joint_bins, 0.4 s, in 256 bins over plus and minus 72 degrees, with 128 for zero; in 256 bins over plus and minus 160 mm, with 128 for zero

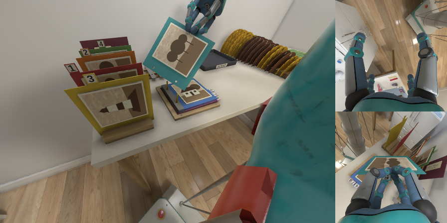R joints 15 93 -27 104 144 -68 20, 353 -371 180, 0 78 -62, 93 -22 -28, 1, tips 0 -8 123, 9 0 124, 0 7 123, -7 0 122. L joints 81 105 -58 110 -67 103 -62, 344 467 347, 0 1 -100, 0 -100 -1, 126, tips 0 73 123, 73 0 123, 0 -73 123, -73 0 123. Torso joints 475. Base. Head -45 46. Camera 133 -57 247, 49 -49 -72, -71 -71 0

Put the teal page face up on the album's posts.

86 116 152 118 150 128 120 0 128 128 128 128 128 128 128 128 128 128 128 128 128 128 128 128 128 128 128 255 128 128 128 128 128 128 128 128 128 128 128 128 128 128 128 128 128 128
